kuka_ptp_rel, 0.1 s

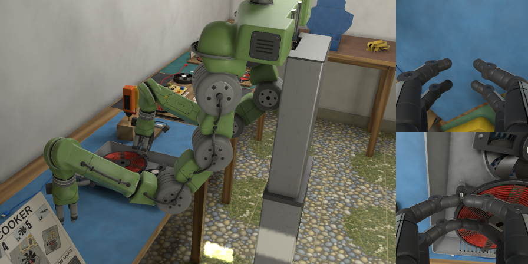R joints -7 -26 56 80 133 130 41, 449 -151 66, 11 2 -99, -16 99 0, 3, tips 19 -9 131, 18 10 131, -18 6 130, -18 -6 130. L joints 25 0 24 97 136 150 51, 476 308 94, 20 -21 -96, -61 74 -29, 30, tips 19 23 147, 18 -23 147, -18 -23 146, -18 23 147. Torso joints 737. Base. Camera -193 1188 925, 27 -85 -46, -94 -33 6

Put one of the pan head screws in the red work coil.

R: PTP_REL {A1 0.17, A2 -0.05, A3 -0.57, A4 0.37, A5 0.75, A6 -0.86, A7 0.45}
R: GRIP(0.0)
L: GRIP(29.6)
